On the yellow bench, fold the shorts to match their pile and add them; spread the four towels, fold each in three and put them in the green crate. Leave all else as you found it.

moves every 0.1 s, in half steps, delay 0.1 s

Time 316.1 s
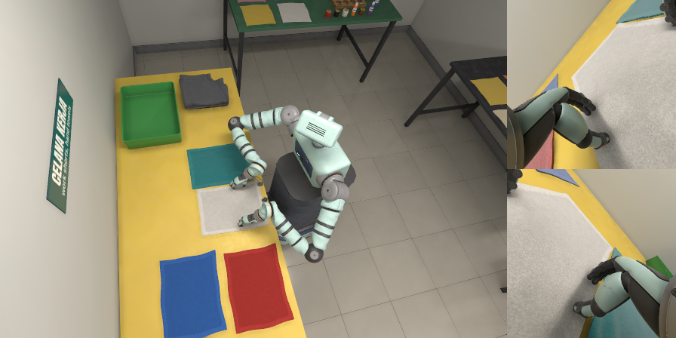C560 R512880433500600500403500477044t513511604i518568606m504568605e505834507 L525881380500600500597500523044t513489604i518432605m503432605e603849336

hold
hold
R500498502 L500496502
L499496504
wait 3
R500498502 L502498502
L502500502
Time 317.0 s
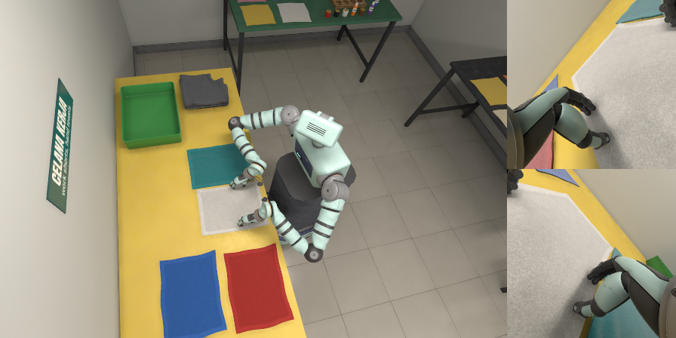C560 R512881433500600500403500477044t513511604i518568606m504568605e505834507 L525880380500600500597500523044t513489604i518432605m503432605e602849336

R502500502 L502502502
L500504502
L500504500
R502500502 L502504500
hold
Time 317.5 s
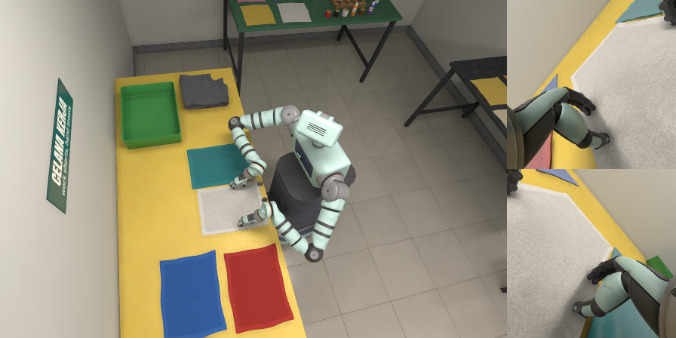C560 R512881433500600500403500477044t513511604i518568606m504568605e505834507 L525881380500600500597500523044t513489604i518432605m503433605e603849337

R500500502
R500502502
hold
R502500502502500500500 Lt500500501m500499501
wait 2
Rt500503500i500497500m500497500 Lt500497500i500503500m500502500
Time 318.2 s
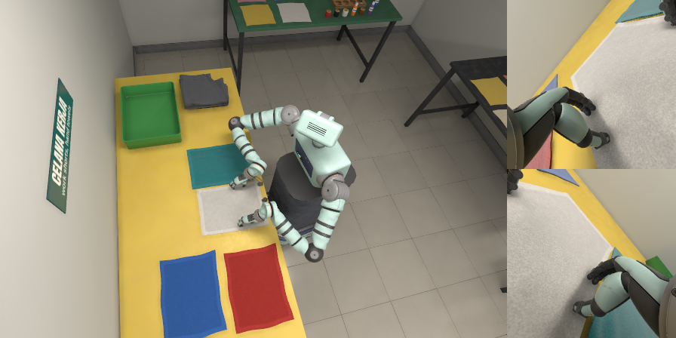C560 R512881433500600500403500477044t513511604i518568605m504567605e505834507 L525881380500600500597500523044t513489605i518432605m504433605e603849337

Rt500505500i500495500m500495500 Lt500496500i500505500m500505500
hold
Rt500504500i500495500m500495500 Lt500495500i500505500m500505500
Rt500504500i500494500m500495500 Li500505500m500505500
Ri500494500m500495500 Lt500495500i500505500m500505500
Rt499504500i500494500m500495500 Lt500495499i500505500m500505500
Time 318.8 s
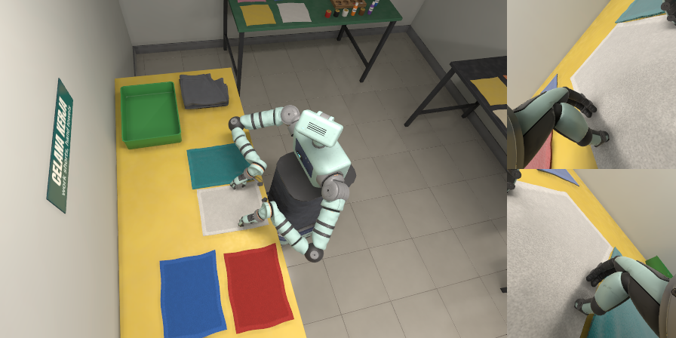C560 R512881433500600501403500477034t513516604i518562606m504562605e505834507 L525881380500600500597500523036t513487605i518438605m504438605e603849337

Rt499504500i500494500m500495500 Lt500495499i500505500m500505500
Rt499504500i500494500m500495500 Lt500494500i500505500m500504500
Rt500505500i500494500m500495500 L502502502i500505500m500504500
Rt500505500i500494500m500495500 L502502502t500496500i500505500m500504500
Rt500505500i500493500m500495500 Lt500495500i500505500m500504500
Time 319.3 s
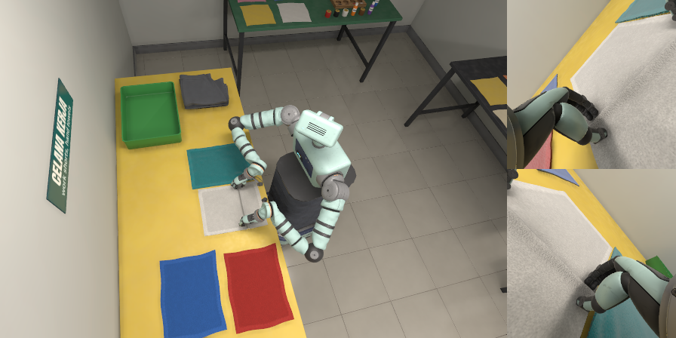C560 R512881433500600500403500477021t513520605i518554606m504554605e505834507 L525881380500600500597500523024t513481605i518445605m504445605e603849337

Rt500505500i500493499m500495500 Lt500494500i500505500m500504501
Rt500505500i500493499m500495500 Li500505500m500504501
Rt500506500i500493500m500495500 Lt500494500i500506500m500504500
Rt500507500m500495500 Lt500494500i500506500m500505500
Rt500508499i500494499m500495500 Lt500493500i500506500m500505500
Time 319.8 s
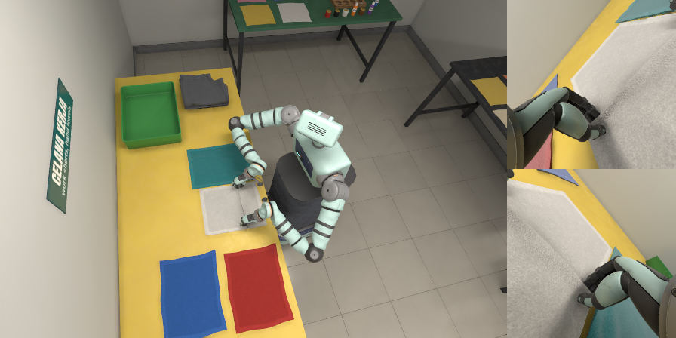C560 R512881433500600501403500477009t513525605i518546606m504547605e505834507 L525881380500600500597500523012t513476605i518451606m504451605e603849337

Rt500509499i500493498m500495500 Lt500492499i500507499m500505500
Rt500504499m500494500 Lt500496499i500508498m500506500
Ri499497499m500494499 Lm500506500
Rt501515496i498492497m500496498 Li499506498m500507499
Rt503532487i497482491m501491494 Lt500487496i498507497m500504497
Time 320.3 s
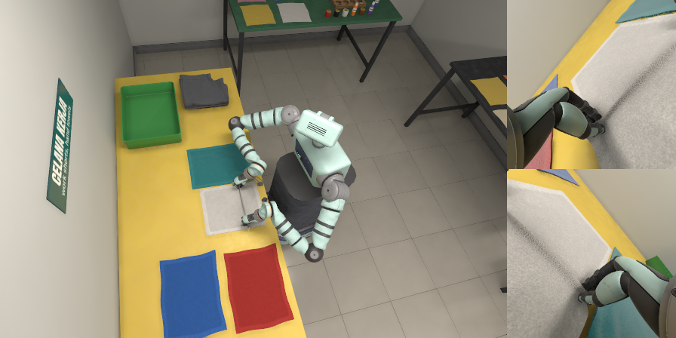C560 R512881433500600501403500477003t513526606i519542606m504542606e505834507 L525881380500600500597500523005t513475606i519457606m504457606e603849337

Rt506545474i496473483m501487491 Lt503470488i497517492m500508495
R500502502t507547469i496470480m500484489 Lt506457476i496526484m501512491
Rt507546470 Lt507456472i496529481m501514491
hold
Rt507545470 Lt506457472
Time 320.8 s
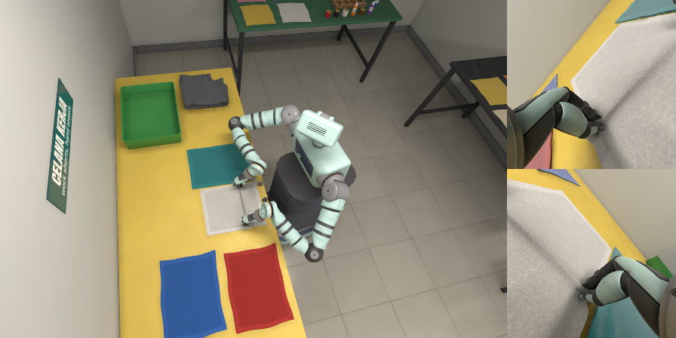C560 R512881433500600501403500477001t513529605i518542605m504543606e505834507 L525881380500600500597500523000t513471605i518460605m503459604e603849337

Lm501514491
Li495529481
hold
Lt506457472
hold
Lm501515491
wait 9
R498494500 L498494500
R496484501 L496484499
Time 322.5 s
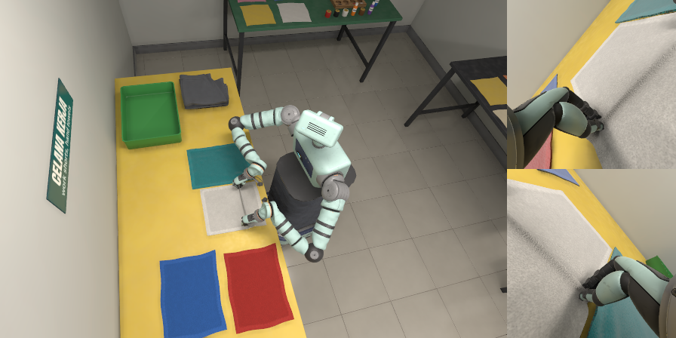C560 R512881433500600501403500477001t513529605i518542605m504543606e505834507 L525881380500600500597500523000t514470605i518460605m504459605e603849337

R490474500498500500500 L489472498
R486464498 L486462498
R481460497 L481460497
R477462498 L479460495
R475466496 L475464496
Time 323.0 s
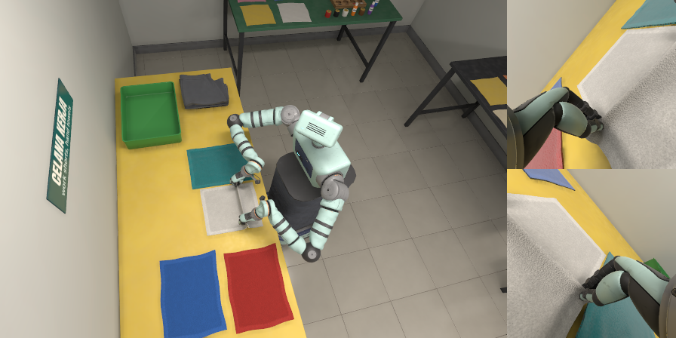C560 R508873432500600500403500477001t513529605i518542605m504543606e503829507 L520873379500600500597500523000t514470605i518460605m504460605e599846336

R473468494 L471468495
R468470493 L468472493
R466476493 L466476493
R464480494 L464478494
R463484494 L464482494
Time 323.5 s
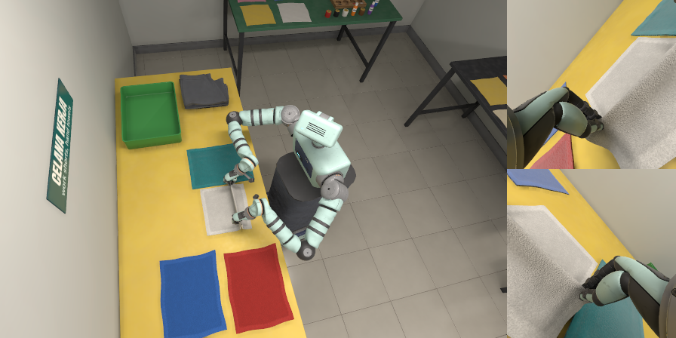C560 R499866430500600500403500477001t513529605i518542605m504543606e502824508 L511866377500600500597500523000t514470605i518460605m504460605e591841337

R460488493 L462490492
R460494493 L460494491
R462498492 L460498493
R462498492 L460498493
R460500493 L462500492
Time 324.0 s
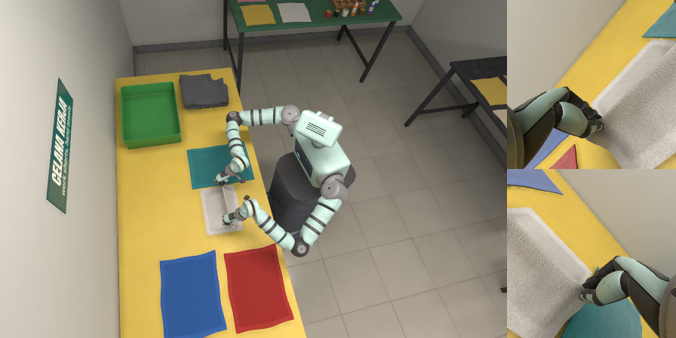C560 R487864427500600500403500477001t513529605i518542605m504543606e502824508 L500865374501600500597499523000t514470605i518460605m504460605e584839340

R461502494 L462502492
R463508494 L463508494
R466514493 L464512494
R466518493 L466518493
R466520493 L468520493
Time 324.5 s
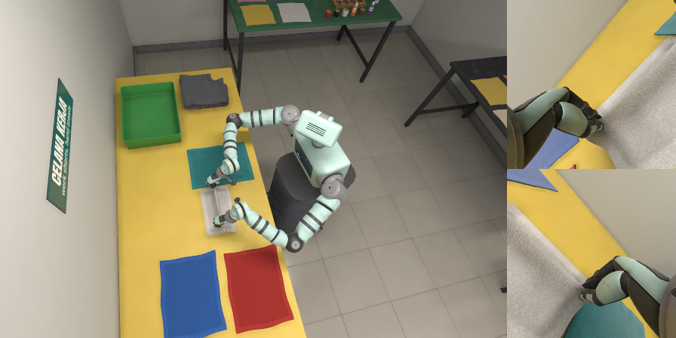C560 R476867425500600500403500477001t513529605i518542605m504543606e503826506 L489867372500600500597500523000t514470605i518460605m504460605e578839345

R468520493 L468522493
R471522495 L470522493
R471524495 L470522493
R473524494 L473524496
R479520497 L479520497
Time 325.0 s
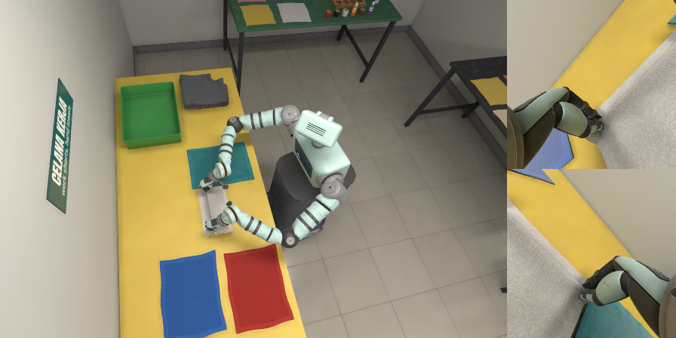C560 R467875423500600500403500477001t513529605i518542605m504544606e504829503 L480875370500600500597500523000t514470605i518460605m504460605e573840350

R488514498 L488514498
R496506499 L496506499
hold
R502496502
hold
hold
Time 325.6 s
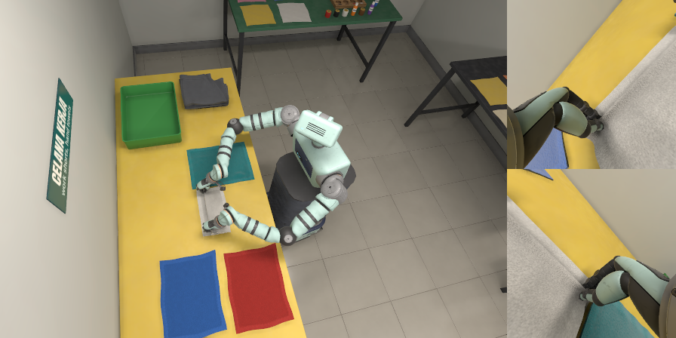C560 R464878422500600500403500477001t513529605i518542605m504544606e504831501 L477878369500600500597500523000t514470605i518460605m504460605e571841353

R498494500 L498494500
R494492499 L494492499500502500500
R489492498 L488490498
R485494496 L483492497
R481498497 L483496497
R483500497 L483500497i495529480
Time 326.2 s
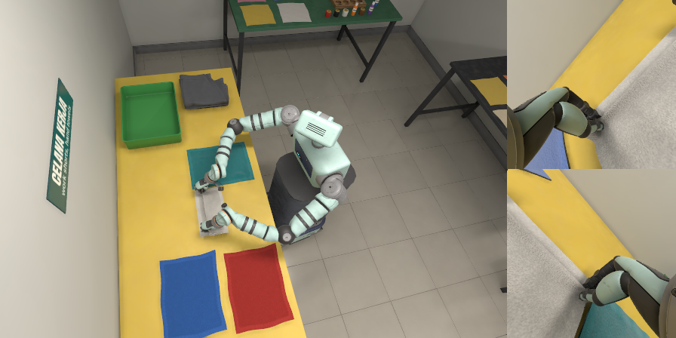C560 R461877421500600500403500477001t513529605i518542605m504544606e504830500 L474877368500600500598500522000t514470605i518460605m504460605e568839354

R488502498 L488502498
R492502499 L494502499
R498500500 L498500500
hold
hold
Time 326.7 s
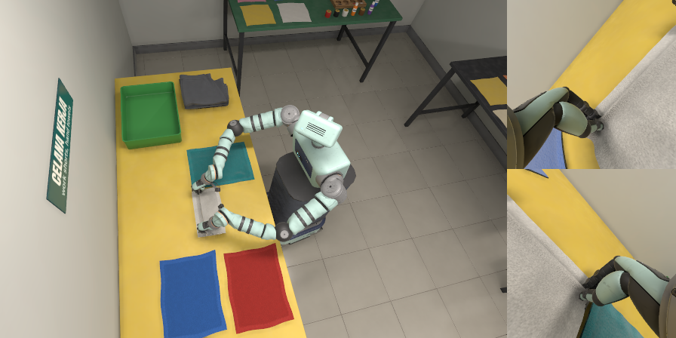C560 R458878421500600500403500477001t513529605i518542605m504544606e504830498 L470878368500600500598500522000t514470605i518460605m504460605e566838357

R504490501 L504488501
R507480503 L509480503
R513468504 L512470502
R517462503 L517460503
R517460503500502500500 L519456503
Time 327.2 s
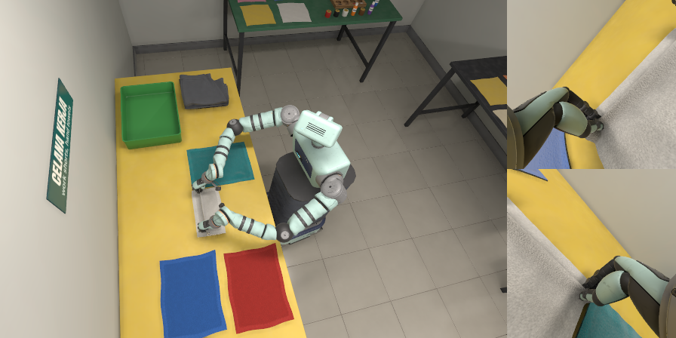C560 R459874421500600500403500477001t513529605i518542605m504544606e504829499 L471875368500600500598500522000t514470605i518460605m504460605e567837356

R517458505 L517458503
R517458505 L517460503
R519460503 L519460505
R519462505 L519460505
R519462505 L519462505
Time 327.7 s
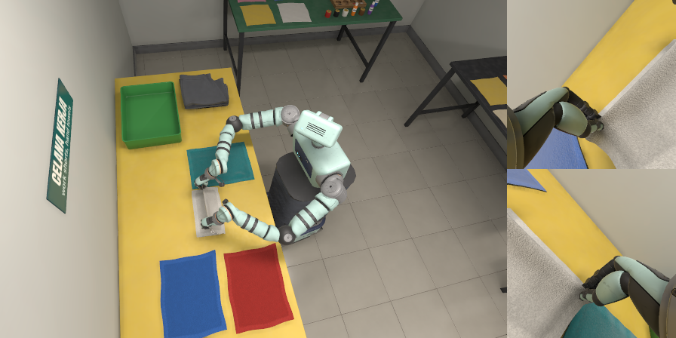C560 R463864422500600500402500478001t513529605i518542605m504544606e503825501 L476864369500600500598500522000t514470605i518460605m504460605e569835352

R517468505 L517470505
R513476504 L513478504
R507486503 L508486501
R502494502
hold
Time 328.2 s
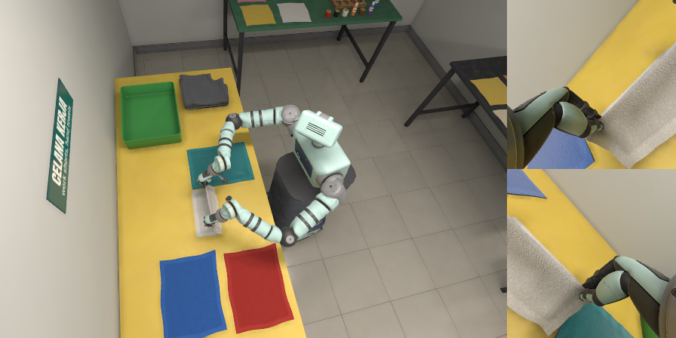C560 R467857423500600500402500478001t513529605i518542605m504544606e502822502 L479857370500600500598500522000t514470605i518460605m504460605e570833349

hold
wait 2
R496500499 L496500501
R488502498 L488502498
R479506495 L479506495
R475512494 L473510494498498502500
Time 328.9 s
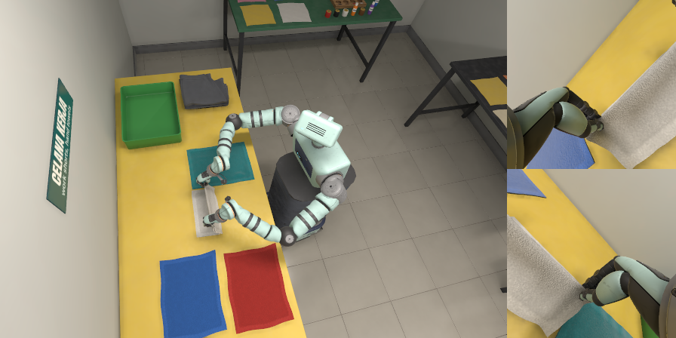C560 R465858422500600500402500478001t513529605i518542605m504544606e502822501 L478858369500600500598500522000t514470605i518460605m504460605e569832350

R475516494500498500500 L473514496
R475516496 L475518496
R477518496 L477520496
R481522495 L481522495
R483526497 L483524497
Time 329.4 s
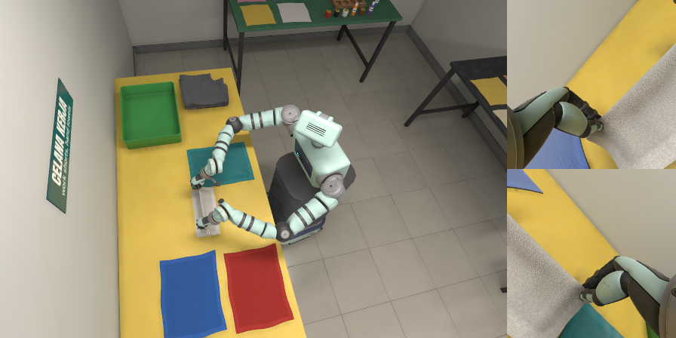C560 R457863420501600500403501477001t513529605i518542605m504544606e503824498 L470863368500600500597500523000t514470605i518460605m504460605e564832355

R485526496 L485526496
R488526498 L488528498500500500500
R490528500 L489528498
R492530499 L491528497
R492528499 L494528499
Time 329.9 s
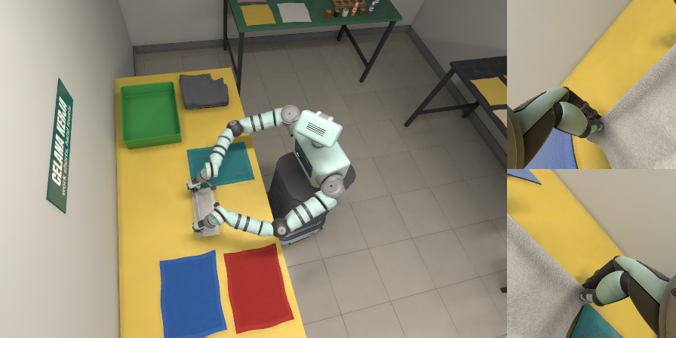C560 R453872419500600500403500477001t513529605i518542605m504544606e504828495 L465872366500600500597500523000t514470605i518460605m504460605e561833360

R496522499 L498524500
R500516500 L500516500
hold
R502498502
hold
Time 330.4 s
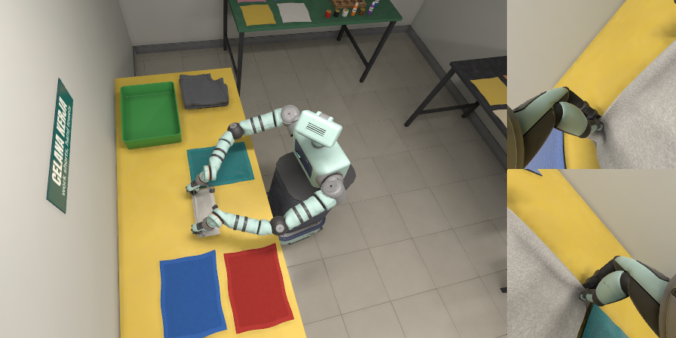C560 R451878419500600500403500477001t513529605i518542605m504544606e505830493 L463878366500600500597500523000t514470605i518460605m504460605e560834363

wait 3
L504498501
hold
hold
L504496499
hold
hold
R500496500t507544471i496471481m501483489 Lt506458473i495528481m501514491
Rt504531484i498484491m500494495 L500496500t503471485i498515491m500503496
R498496500t501503497i500508499m500512499 L498496500t500499498i500489501m500486500
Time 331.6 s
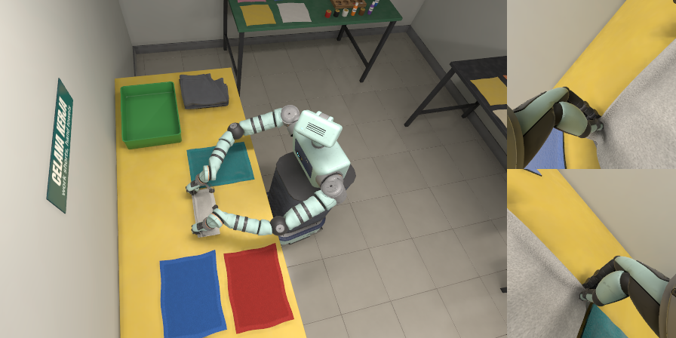C560 R451878419500600500403500477001t513529605i518542605m504544606e505830493 L463878366500600500597500523000t514470605i518459605m504460605e561835363

R496496501t500483499i500522500m500522499 L498494500t499518500i500476501m500476501
R494494499500500502500t500478499i499525499m501521499 L496494501t499523500i500478499m500478500
R496494499t500478500i499523499m500516499 L496494501t499522500i499479498m500482500
R496496499t500490500i500510500m500506500 L496494499t500510500i500491499m500492500
R496496499t500498500i500502500 L496494499t500502500
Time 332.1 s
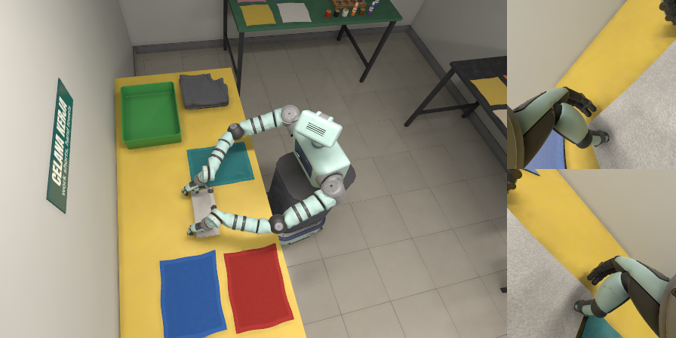C560 R449877418500600500403500477045t512511604i517568605m504567605e505830492 L462877365500600500597500523043t513489604i518433605m503434605e559833365

R496494501 L498494500
R496494501i500498500 L498494500i500501500
R498496500 L498494500t500499500
R498496500
L502496502
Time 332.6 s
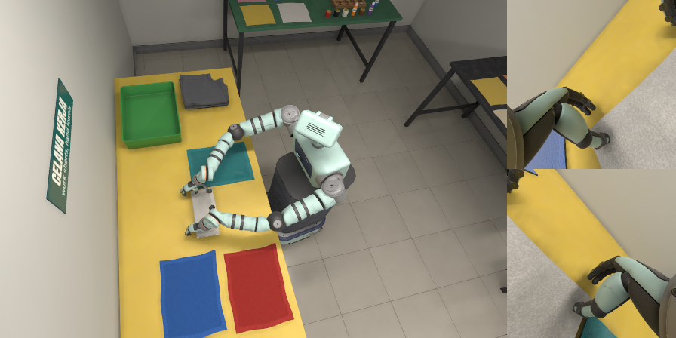C560 R447877418500600500403500477045t512511604i517568605m503568605e505829490 L460877365500600500597500523045t513489604i518432605m503432606e557831367

hold
hold
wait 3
R504496501 L506496501
hold
R504496501
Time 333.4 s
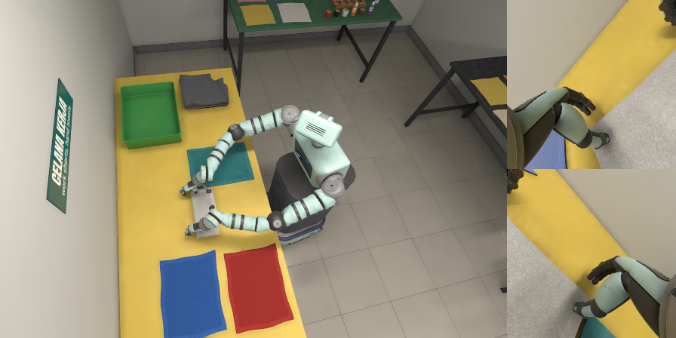C560 R447877418500600500403500477045t512511604i517568605m503568605e505829490 L460877365500600500597500523045t513489604i518432605m503432606e557831367

hold
hold
R504484501e497488496 L506486501
R504472501 L506472501
R511462502 L512462502
R517458505500500498500 L519458505502502500500
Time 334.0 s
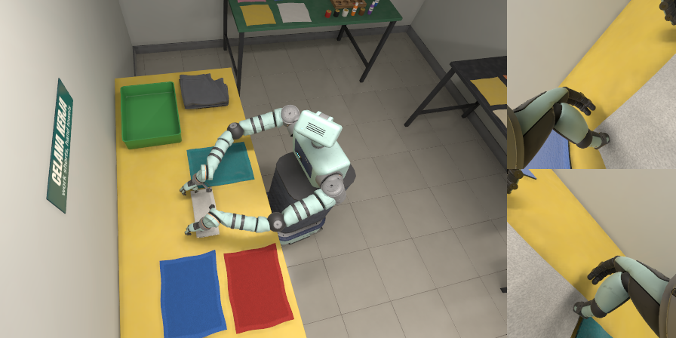C560 R447873418499600500403499477045t512511604i517568605m503568605e505827491 L460873365500600500597501523045t513489604i518432605m503432606e557831366

R532466507 L534466507
R546480508 L546478510
R551488512 L551488512e530516462
R549490512 L551492512
R540492509 L542492509
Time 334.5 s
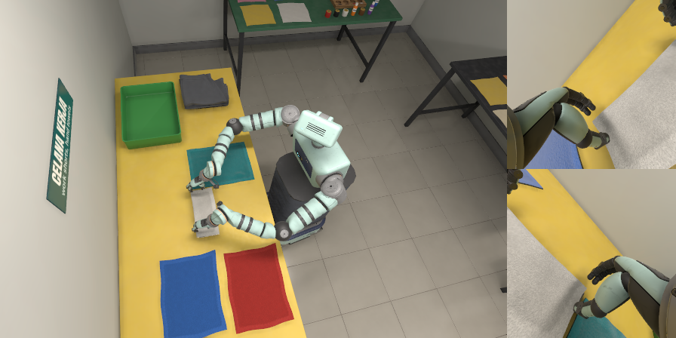C560 R458867420500600500403500477045t512511604i518568605m503568605e503826497 L470867367499600500598501522045t513489604i518432605m503432606e564834356

R530496507 L530494507
R515498506 L517498503
hold
hold
hold
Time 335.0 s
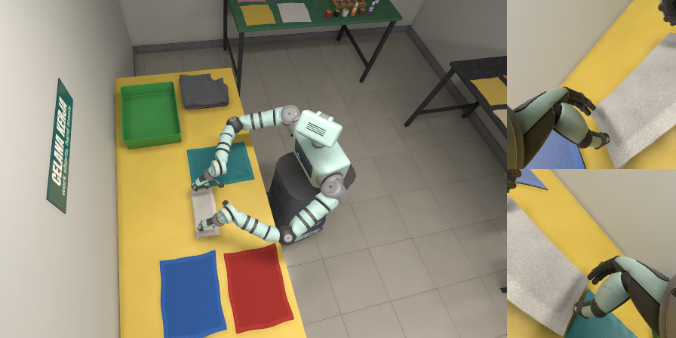C560 R462867422500600500403500477045t512511604i518568605m503568605e503826500 L475867368500600501598500522045t513489604i518432605m503432606e569836352

hold
hold
L500496502
L498496502
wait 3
R504504499t500497500i500503500m500503500 L502504500t500503500i500497500m500497499
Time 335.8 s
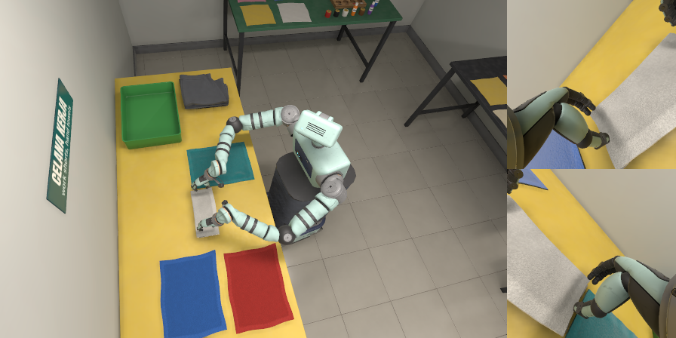C560 R462867422500600500403500477045t512511604i518568605m503568605e503826500 L475867368500600501598500522045t513489604i518432605m503432606e568836352

R504512499 L502512498
R502520500 L502520498m500498500
R500528500 L500528498
R502530500 L500530498
R502528500 L500528498498498500500
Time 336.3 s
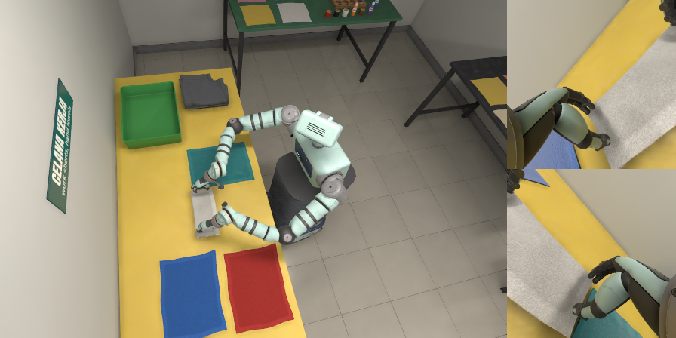C560 R462872421500600500403500477050t512508604i518570605m503571605e504829500 L474872368500600501598500522050t512492604i518429605m503429605e569838353

R502522500 L502522498
R502516500 L502516498
hold
R502500502
hold
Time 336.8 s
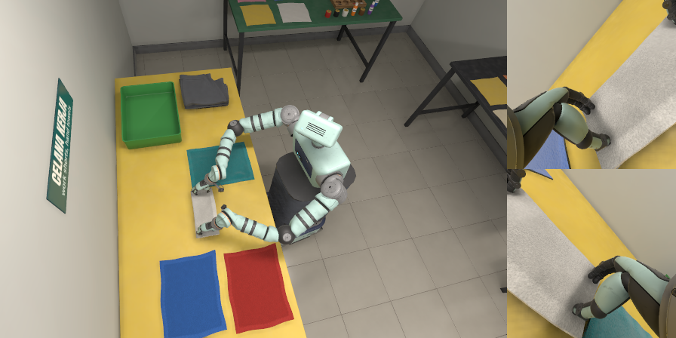C560 R462878421500600500403500477050t512508604i518570605m503571605e505832499 L474878367500600500597500523050t512492604i518429605m503429605e569840354

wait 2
L502498502
R502498500 L502500502
R502500500
hold
R502498502 L502500500
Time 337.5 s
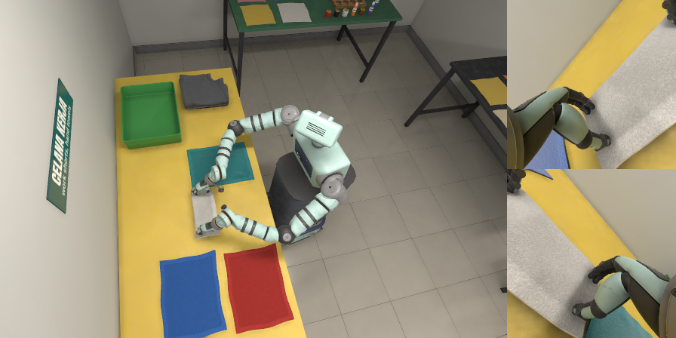C560 R462879421500600500403500477050t512508604i518570605m503571605e505832499 L474879367500600500597500523050t512492604i518429605m503429605e569840354

R502500502t501500501
hold
R502500502 L502498502
L502500502
hold
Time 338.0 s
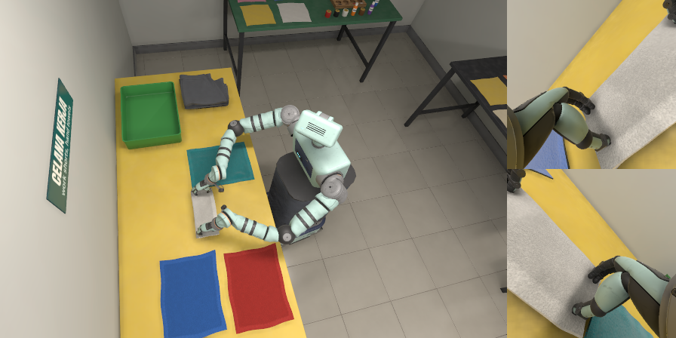C560 R462879421500600500403500477050t513508605i518570605m503571605e505833499 L474879367500600500597500523050t512492604i518429605m503429605e569840355

L502500502
Ri500500501 Li500500501
Rm500499500
hold
Lt501500501i500501500
Rt501512498i500492499m500496499 Lt500494501i500504500m500505500
Rt502528494i500482497m500490498 Lt500495500
Rt504543484i499471492m500484496 Lt500496500i500504500m500505500
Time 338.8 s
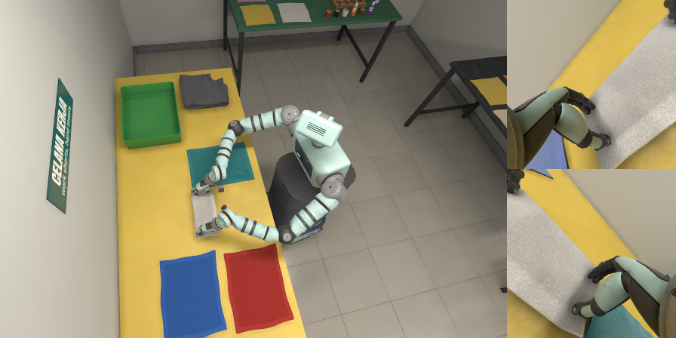C560 R462879421500600500403500477047t513510605i518569606m503570605e505833499 L474879367500600500597500523049t513491605i518430606m503430605e569840355

Rt504539482i499472490m500482496 Lt500497500i500505500m500505500
Rt503527486i500477491m500483497 Lt500496500i500506500m500505500
Ri501477491m501487497 Lm500505500
Rt504524487i503476491m501488497 Lt500495500i500507500m500505500
Rt504526485i504476490m501488496 Lt500495500i500507500m500505500
